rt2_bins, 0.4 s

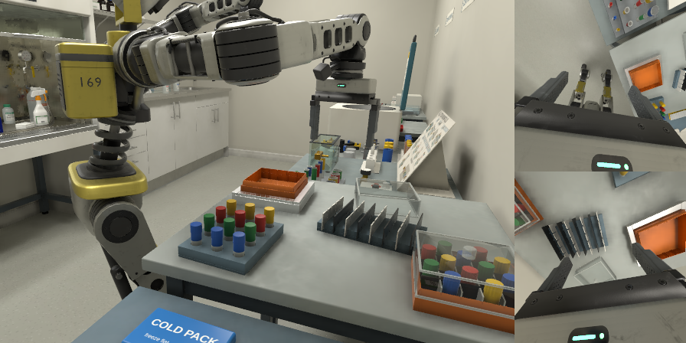R 362 -437 199, 0 0 -100, -45 89 0, 110. L 402 26 326, 0 0 -100, 0 -100 0, 110. Base. Camera -176 -983 337, 50 82 -28, 86 -51 3

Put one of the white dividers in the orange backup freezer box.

0 128 129 113 128 128 128 93 128 128 128 128 128 128 0 128 128 128
